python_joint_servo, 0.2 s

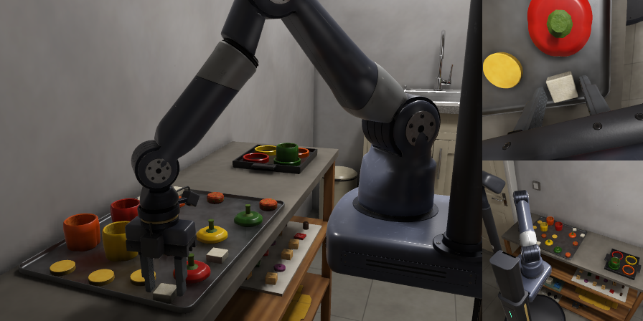R joints -42 52 86 0 42 124, 411 316 27, 0 0 -100, -99 -13 0, 48. Torso joints 580. Base. Camera -3 917 461, 38 -88 -28, -92 -39 -3
arm.servo_j([-0.732, 0.914, 1.497, 0.000, 0.732, 2.168])
arm.gripper.move(0.048)
torso.move(0.580)
base.move(0.000, 0.000, 0.000)

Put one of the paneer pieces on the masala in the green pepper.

arm.servo_j([-0.732, 0.915, 1.495, 0.000, 0.735, 2.167])
arm.gripper.move(0.045)
